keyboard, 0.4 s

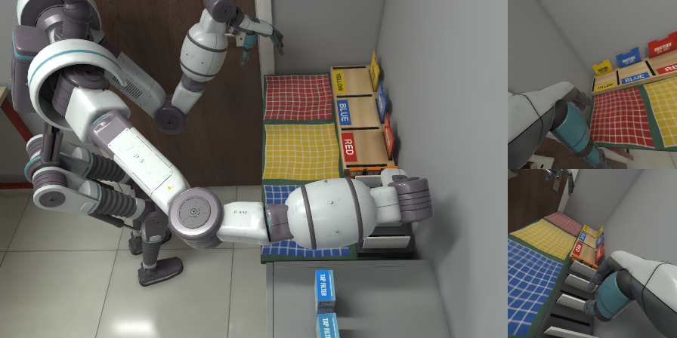R 274 968 630, 3 100 6, 21 -6 98, 24, tips 22 36 153, 30 80 155, 6 80 154. L -46 923 1239, 0 100 0, -91 0 -41, 119, tips 21 14 152, 30 -130 154, 6 -130 154. Base. Camera 1125, -6 78 62, 100 8 0

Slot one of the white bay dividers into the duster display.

R> d1 f19 s46 k2 q8 j1
